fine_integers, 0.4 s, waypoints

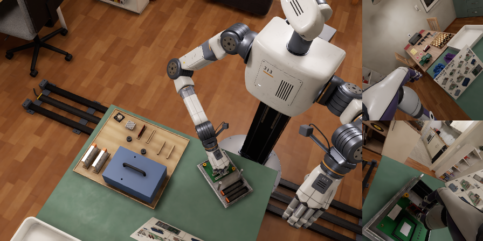R 345 -36 50, 5 8 -100, 27 96 9, 0, tips 18 41 123, 23 56 126, 5 53 124, -11 43 56, -22 42 51. L 522 259 602, 0 0 -100, -100 0 0, 96, tips 15 12 123, 21 -106 124, 4 -106 125, -13 -107 122, -28 -104 102. Base. Camera 954 171 1487, -42 -30 -86, -62 79 3
34486,-3609,5013,4246,30682,1380,0,1757,4135,12329,2350,5564,12590,526,5335,12431,-1050,4275,5554,-2212,4199,5056,52221,25937,60249,22219,-22208,-2,9600,1507,1198,12309,2108,-10567,12423,400,-10621,12529,-1252,-10688,12155,-2813,-10439,10221,0,0,0

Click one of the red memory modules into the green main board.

34485,-3608,5413,4246,30682,1384,0,1786,7003,10835,2177,4403,12127,459,3939,11666,-1074,4298,5540,-2166,4199,5040,52213,25910,60263,22219,-22215,-2,9600,1507,1197,12309,2108,-10567,12423,400,-10621,12529,-1252,-10688,12155,-2814,-10439,10221,-6,10,1
